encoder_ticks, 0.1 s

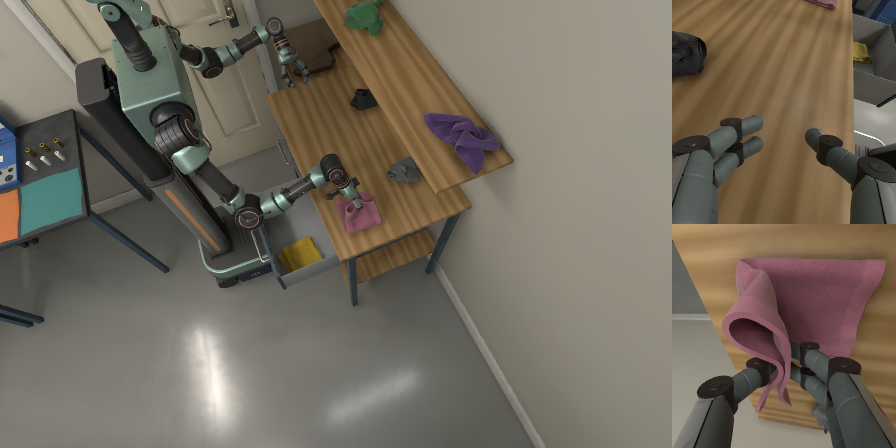R joints 15 28 96 17 -92 -91, 553 -431 890, 31 -18 -93, 0 98 -19, 0, tips 0 -11 147, 12 5 147, -12 5 146. L joints 19 24 84 70 -95 23, 533 224 914, 10 -72 -68, -96 -25 12, 39, tips 0 29 146, 12 -28 146, -12 -28 146. Torso joints 743. Base. Camera 302 -1082 2148, 10 43 -90, 93 -35 -6
2219,2367,3137,2247,1000,1012,0,0,-11,147,12,5,147,-12,5,146,2266,2322,3008,2848,963,2313,39,0,29,146,12,-28,146,-12,-28,146,743,0,0,2048

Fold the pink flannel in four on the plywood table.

2215,2301,3146,2121,995,986,0,0,16,132,12,-14,137,-12,-13,138,2266,2323,3007,2848,963,2312,40,0,29,145,12,-28,146,-12,-28,146,743,0,0,2048
